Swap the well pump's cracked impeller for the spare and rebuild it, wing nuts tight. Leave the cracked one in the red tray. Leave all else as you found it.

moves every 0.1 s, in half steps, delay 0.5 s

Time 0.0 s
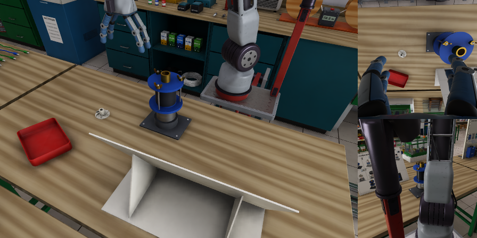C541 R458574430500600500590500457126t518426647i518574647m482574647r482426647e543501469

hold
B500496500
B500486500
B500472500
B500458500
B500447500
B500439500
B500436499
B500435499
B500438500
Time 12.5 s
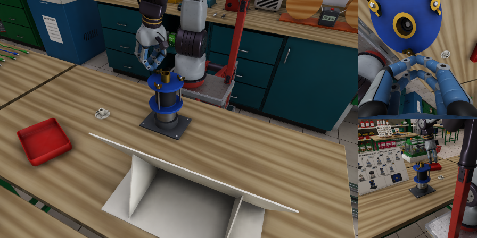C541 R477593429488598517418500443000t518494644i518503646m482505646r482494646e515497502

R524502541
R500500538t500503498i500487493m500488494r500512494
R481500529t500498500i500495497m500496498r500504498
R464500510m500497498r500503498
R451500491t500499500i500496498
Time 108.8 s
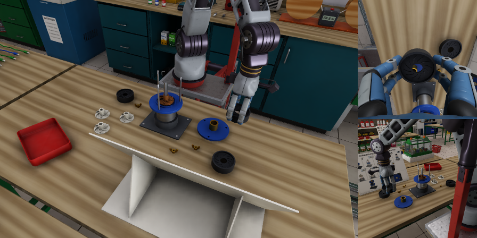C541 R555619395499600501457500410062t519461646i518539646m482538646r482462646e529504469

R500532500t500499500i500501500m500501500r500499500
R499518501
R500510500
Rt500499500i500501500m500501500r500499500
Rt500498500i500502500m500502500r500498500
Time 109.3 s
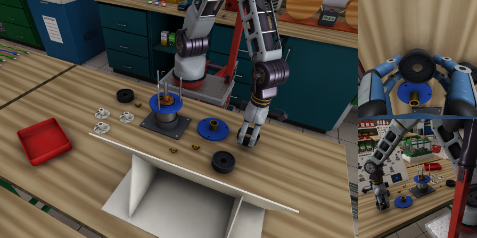C541 R566640392499600501457500410062t519461646i518539646m482538646r482462646e539513454

Rt500494500i500506500m500507500r500493500
Rt499493500i500506500m500508500r500492500
Rt499496500i500504500m500505500r500495500
R500498500i500501500
R500480500
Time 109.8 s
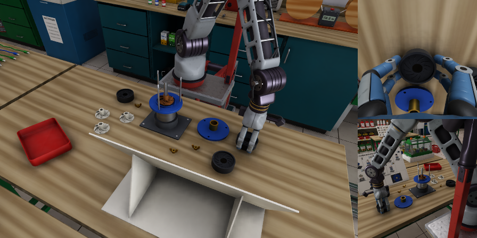C541 R566646392500600500457500410067t519459646i518542646m482541646r482459646e540515451

R496458502t500502500i500498500m500498500r500502500
R476436508499494499500t500506500i500495500m500495500r500505500
R453424516500488500500t500509500i500491500m500491500r500509500
R432414524500484500500t500510500i500489500m500489500r500511500
R418410530500482500500t500511500i500489500m500489500r500511500
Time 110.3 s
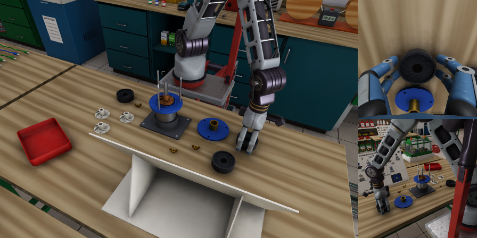C541 R566646392500600500457500410079t518453646i518547646m482547646r482453646e540515451

R409408534500480500500t500511500i500489500m500489500r500511500
R408410532501480501500t500511500i500488500m500488500r500511500
R405414532501482501500t500501500i500498500m500498500r500502500
R404414534501482501500t500506498i500491498m500490498r500510498
R402416535501480501500t500502500i500498500m500498500r500502500
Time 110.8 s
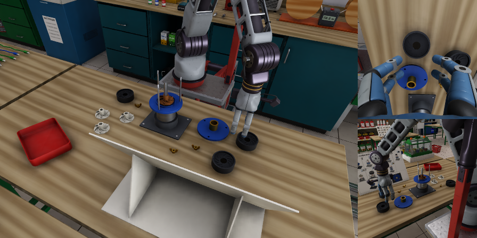C541 R556627395500600499465500406058t518463646i518537646m482538646r482462646e532507463

R401418537500480503500t500504500i500496500m500496500r500504500
R398424537500482503500t500500501
R395428537503482503500t500507498i500489497m500488497r500512497
R394444536503482503500t500501500i500499500m500499500r500501500
R397464535501482501500t500504499i500495499m500495499r500505499
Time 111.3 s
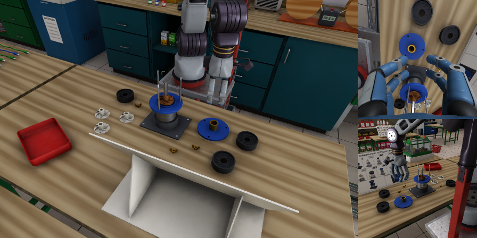C541 R531604404501600499482500402035t518475646i518525646m482525646r482475646e520499486

R420512527501482501500t500498501i500504502m500504502r500496502
R450560516501484501500
R478596507500490503500t500498501
R492608503
R499598501m500501500
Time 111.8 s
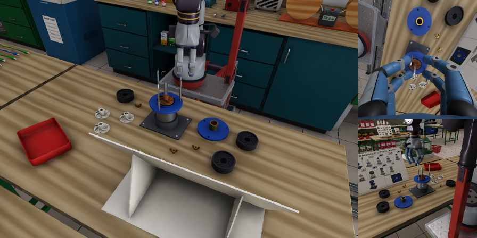C541 R508588413501600500497500400023t518480645i518518645m482518645r482482645e516497503

R500576500t500501500i500499500m500498500r500502500
R500550500500500500500t500504500i500495500m500495500r500505500
R500536500t500505500r500505500
R500520500t500504500i500495500m500495500r500505500
R500510500t500504500i500495500m500495500r500505500
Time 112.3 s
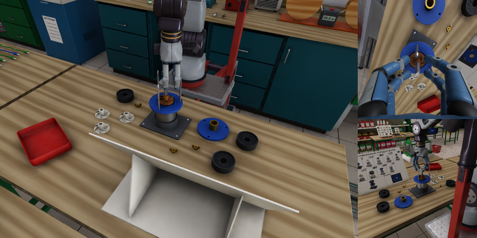C541 R496603417500600500508500400028t518478646i518522647m482522647r482478647e515498499

Rt500504500i500495500m500495500r500505500
Rt500504500i500495500m500499500r500502500
Rt500504500i500495500r500500499
Rt500504500i500495500r500500499
Rt500504500i500495500
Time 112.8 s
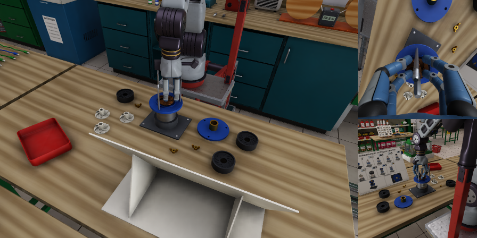C541 R496616417500600500508500400019t518482646i518517647m482517647r482483647e513498492

Rt500504500i500495500
Rt500504500i500495500
Rt500504500
Rt500501499i500496498m500495498r500504499
Rt500505497i500490495m500489496r500510497
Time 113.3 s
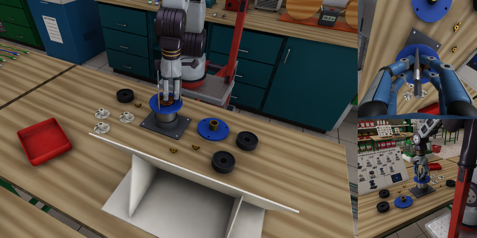C541 R496616417500600500508500400004t518489646i518510647m482516647r482484647e513498492

Rt500502498i500495497m500494498r500505498
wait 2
R500494500
R500486500
R500472500
R500462500
R500442500
R500422500
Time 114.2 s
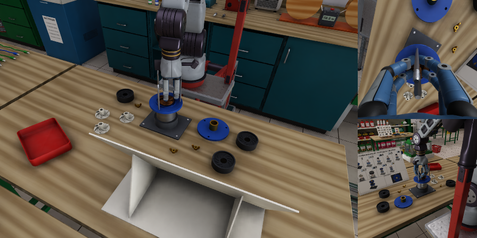C541 R496616417500600500508500400000t518492646i518505646m482515647r482485646e513498492

R499400499500498500500
R496390499500496500500t500502499
R473408491500492500500
R441440484501486501500
R408480473503482500500
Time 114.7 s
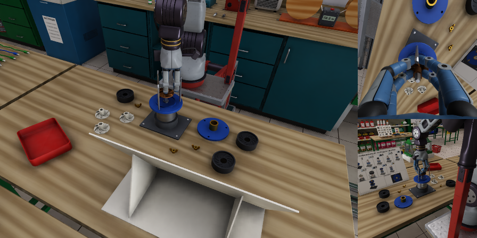C541 R496606417500600500508500400000t518492646i518505646m482515647r482485646e514498496

R390506469500482500500
R380530465500482500500
R381540467500482503500
R384548467500482503500
R385550468499482501500
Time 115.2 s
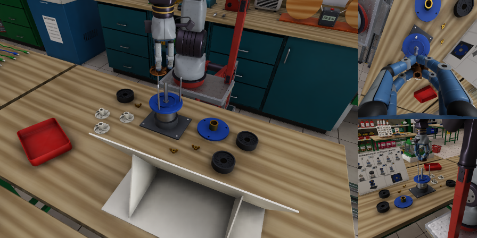C541 R488584415500600500516500401000t518492646i518505646m482515647r482485646e516497503

R385556468500482500500i500497498
R385558468500482503500
R388560468500482503500
R390560469499482501500
R390564469499482501500
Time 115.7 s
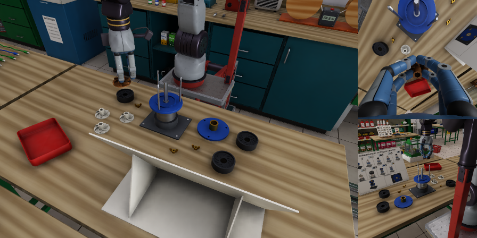C541 R458593406501600500531500405000t518492646i518505646m482515647r482485646e505500485

R393562469499482501500
R393566469500482503500
R393566469500482503500
R393568469499482501500
R395570469499482501500
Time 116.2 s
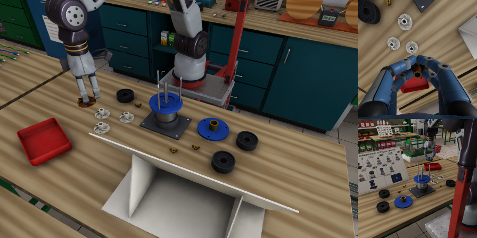C541 R429608398501600500546500411000t518492646i518505646m482515647r482485646e486509468

R411570473499484501500
R433570479499488501500i500496499
R461562489499492501500
R486554495
R500540497t500503499
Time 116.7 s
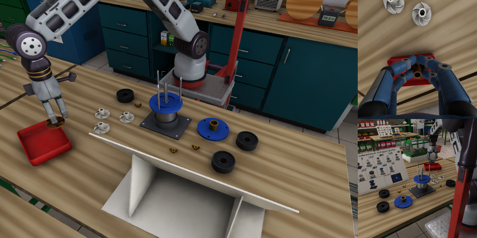C541 R401624391501600500560500420000t518492646i518505646m482515647r482485646e465526454

R501530499
R500518500t500500499i500499499m500496499r500503499
R500512500t500493500i500508500m500502499r500498500
Rt500487501i500515500m500506500r500494500
Rt500487501i500516501m500508500r500493500
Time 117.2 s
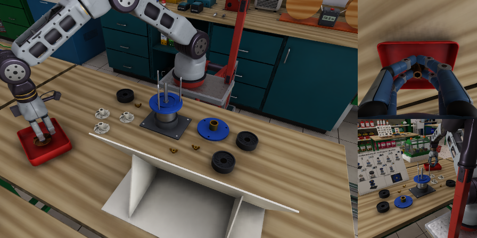C541 R389640387501600500566500425000t518492646i518505646m482515647r482485646e453541447

Rr500493501
Rm500506500
Rm500504501
R500488500
R501468501500498500500m500500501
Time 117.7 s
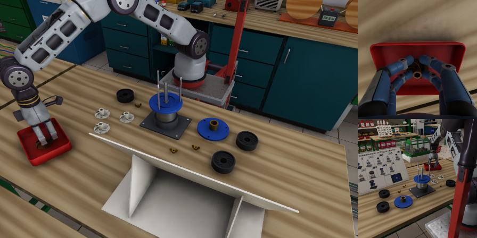C541 R389644387500600500566500425016t518483646i518514646m482518646r482482646e452543446

R515454516500490500500m500499500r500499500
R536452541500482500500m500498500r500501500
R557462566500478500500
R573476583500476500500
R582490591501474499500
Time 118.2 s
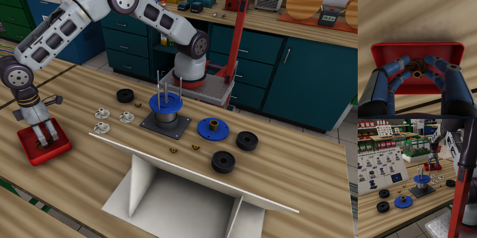C541 R389643387500600500566500425029t518477646i518522647m482524647r482477647e452543446

R583496596501474499500
R583504596501476499500
R585506594500476500500
R579512586500476500500
R568514576503474500500
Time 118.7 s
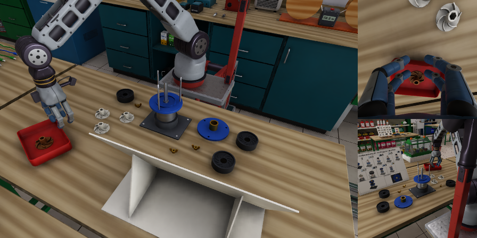C541 R400634399500600499576500436029t518477646i518522647m482523647r482477647e462527456

R551518557503476500500
R534520540501480499500
R518516522501488499500
hold
R501500501500498500500
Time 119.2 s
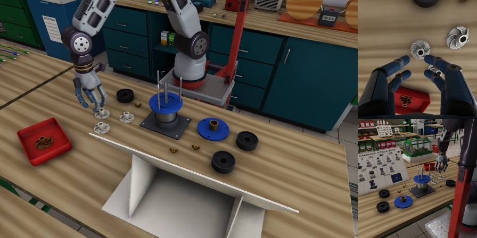C541 R423635425500600499590500456029t518477646i518522647m482523647r482477647e476511471

R500500500
hold
hold
R491502495500484500500
R478506491500462500500
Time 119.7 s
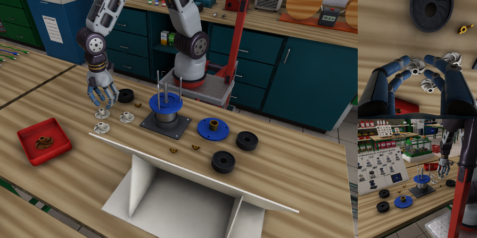C541 R429638432500600500595500467029t518477646i518522647m482523647r482477647e480508475

R480514492500462500500
R490522496i500499500m500498500r500501500
R499526499t500504500i500495500m500495500r500505500
R500524500t500505500m500494500r500505500
R501516501i500494500m500494500r500506500
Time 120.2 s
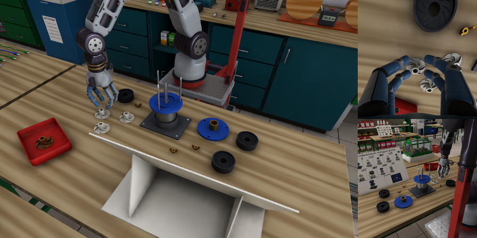C541 R428639432500600500597500475029t518477646i518522647m482523647r482477647e480509475

R500510500t500505500i500494500m500494500r500506500
R500504500t500505501i500494500m500494500r500506500
Rt500505500i500494499m500498499r500501499
Rt500505500i500494500r500500499
Rt500506500i500495500m500499499
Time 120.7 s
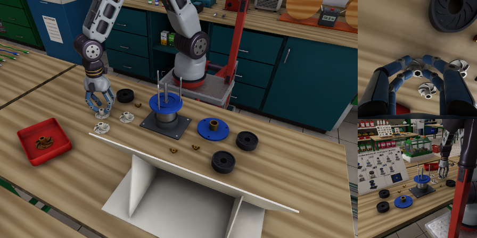C541 R426643431500600500599500488022t518481646i518519647m482519647r482481647e475511472

Rt500505500i500495500
Rt500505500i500495500
Rt500503498i500496498m500495498r500505498
Rt500508496i500488494m500486495r500514495
Rt500505496i500491495m500489496r500511496
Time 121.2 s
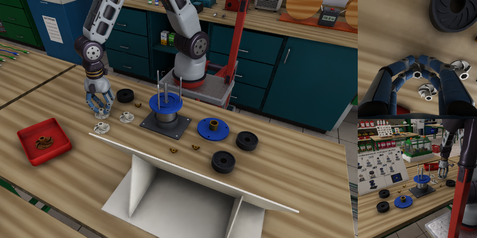C541 R426645431500600500599500488007t518488647i518510647m482515647r482484647e475512471

Rt500501499i500497499m500495499r500505499
Ri500497499
R500494500
R500486500m500495498
R500474500500510500500
R500466500500522500500
R503448500500532500500r500505498
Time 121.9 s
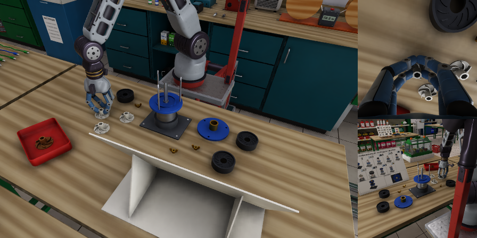C541 R426645431500600500599500488000t518493646i518505646m482514646r482484646e475512471

R507428498500538500500
R520408496500542500500
R532394492500542500500
R548388490500542500500
R560392488501542499500
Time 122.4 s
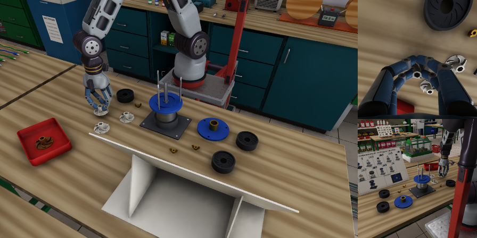C541 R426639431500600500598500478000t518492646i518505646m482514647r482484647e477510473

R574400484501540499500
R584410482499540499500
R595422482499540499500
R604434479500542497500
R611444477501542499500
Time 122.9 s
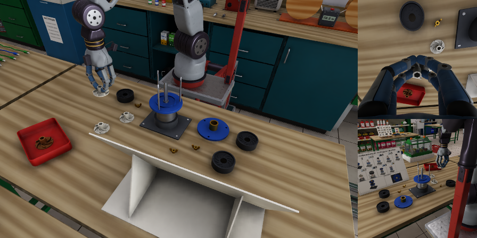C541 R434614429499600500583501444000t518492646i518505646m482514647r482484646e492503483

R614454477501542499500
R618466475500540497500
R621476475499540499500
R618492475499540499500
R608508477500542497500
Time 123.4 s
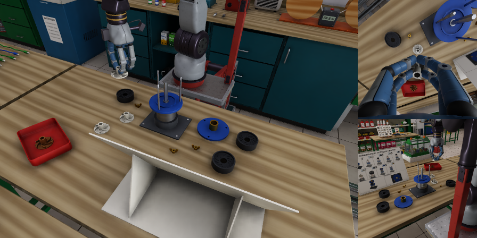C541 R458593425499600500557500418000t518492646i518505646m482514646r482484646e509498495

R579528483500534497500
R544540491499524499500
R515544495499514499500
R504538498
R501524499
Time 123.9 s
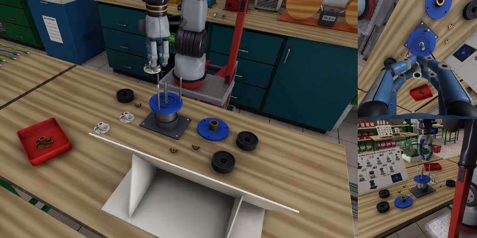C541 R488586419499600500524500403000t518492646i518505646m482514646r482484646e516497505

hold
R500500500
hold
hold
R499504499
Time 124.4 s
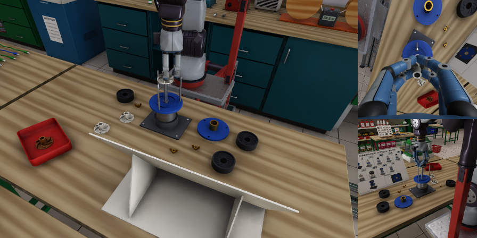C541 R496595417500600500508500400000t518492646i518505646m482514646r482484646e516497503

R499510499500502500500
R499516499
R500520500
R500530500
R500540500
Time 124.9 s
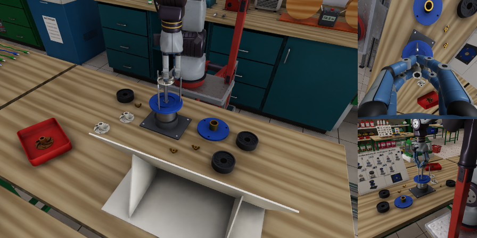C541 R496595417500600500508500400000t518492646i518505646m482514646r482484646e516497503

R500552500
R500558500
R500554500
R500544500
R499532501
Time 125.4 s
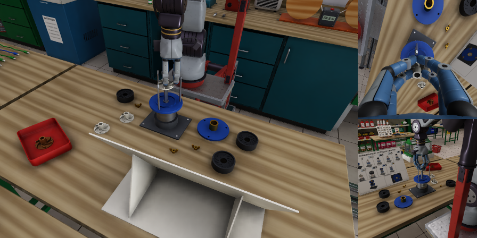C541 R496601417500600500507500400000t518492646i518505646m482514646r482484646e515498500

R500526500i500497498
R500516500t500498500i500502499m500498499r500502499
R500508500t500491501i500511501m500504500r500497500
Rt500486501i500516501m500508501r500494501
Ri500514501m500508501r500493501
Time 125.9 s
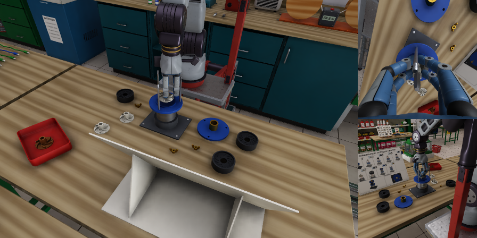C541 R496614417500600500507500400000t518492646i518505646m482514646r482484646e514498493

Rm500508501r500493501
Rm500507501r500494501
R500500500m500506500
R500482500m500505500r500496501
R500458500
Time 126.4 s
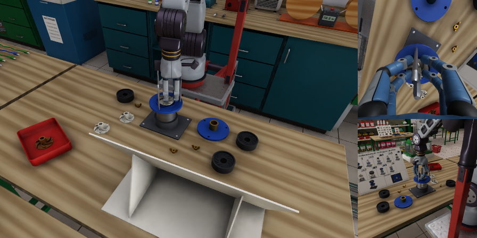C541 R496617417500600500507500400019t518481647i518517647m482517646r482482646e513498491

R500426500m500499500r500500499
R500406500t500498500i500502500
R506396500t500494500i500505500m500502500r500497500
R517404494501504499500t500491500i500509500m500506500r500493500
R550436481501506499500t500490500i500511500m500510500r500490500
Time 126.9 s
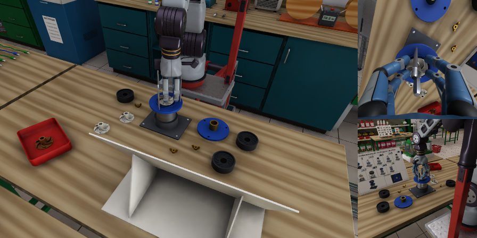C541 R496616417500600500507500400028t518478647i518522647m482525647r482476647e513498492

R585476470500508500500t500490500i500511500m500511500r500489500
R609510461500508500500t500489500i500511500m500511500r500489500
R614530458500508500500t500489500i500512500m500512500r500488500
R616546457501508499500t500490500i500510500m500510500r500490500
R614556458500510497500r500493500
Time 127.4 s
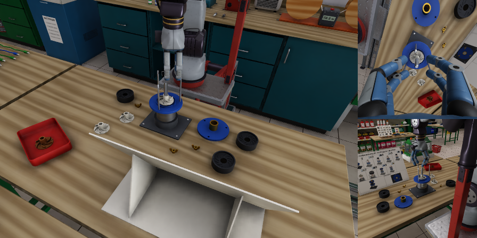C541 R498591416500600500505500400042t518471647i518528647m482528647r482472647e516497503

R612564461500510497500
R609568461499508499500
R606574462499508499500
R600580465499508499500
R593590466499510499500
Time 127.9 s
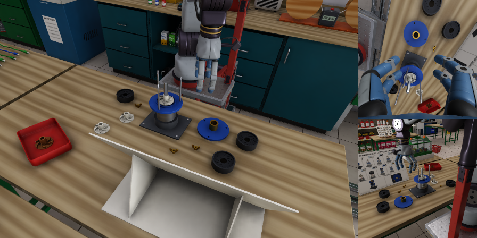C541 R526596406499600501498500400074t518454647i518545647m482545647r482455647e517498495

R584596468499510499500
R567596475500508497500
R549590482500508497500
R528576490499508499500
R513558495499508499500
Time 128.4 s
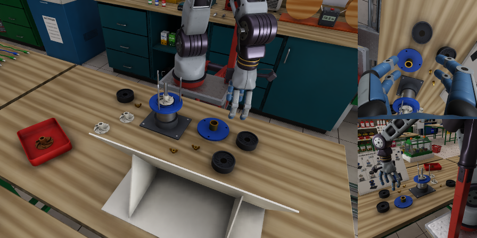C541 R550612398499600501491500400078t518453647i518546647m482546647r482453647e526502475

R503532500
hold
hold
R499500499
hold
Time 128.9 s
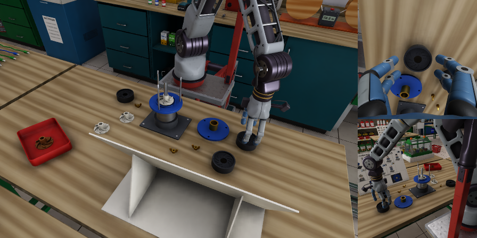C541 R566636392499600501483500401078t518453647i518546647m482546647r482453647e537511457

hold
R500514500
R500528500t500501500i500499500m500498500r500502500
R500534500t500505500i500495500m500495500r500505500
R500530500t500508500i500492500m500492500r500509500
R500520500t500510500i500489500m500490500r500510500
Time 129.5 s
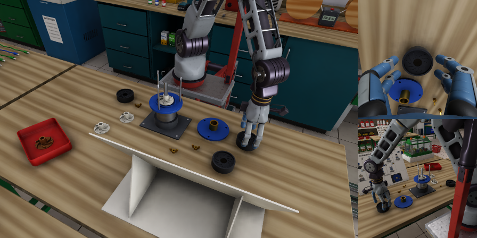C541 R566639392500600500481500402078t518453647i518546647m482546647r482453647e538512455

Rt500502500i500499500m500499500r500501500
R500502500t500504499i500492499m500493499r500508499
Rt500511498i500482497m500482497r500518497
Rt500517496i500473494m500473494r500527494
Rm500475495
